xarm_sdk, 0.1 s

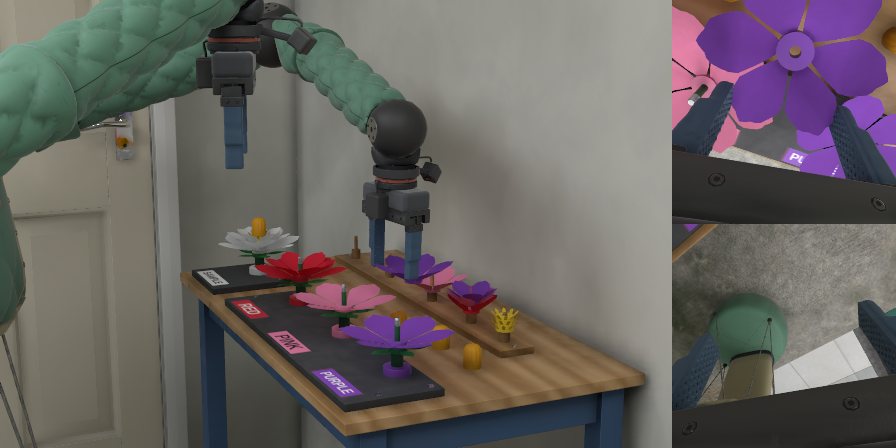R 547 -373 362, 0 0 -100, 0 -100 0, 110. L 767 -76 139, -2 1 -100, 51 -86 -2, 77. Camera 611 -1721 565, 4 98 -21, 100 -4 -1
right.set_servo_cartesian([547.3, -372.5, 361.5, 180.0, 0.1, 0.0])
right.set_gripper_position(850)
left.set_servo_cartesian([767.0, -75.8, 139.2, -179.0, 0.6, 30.8])
left.set_gripper_position(594)

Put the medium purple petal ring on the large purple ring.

right.set_servo_cartesian([547.4, -372.7, 361.5, 179.9, 0.1, 0.0])
left.set_servo_cartesian([751.3, -129.9, 139.5, -179.2, 0.7, 27.8])
left.set_gripper_position(509)
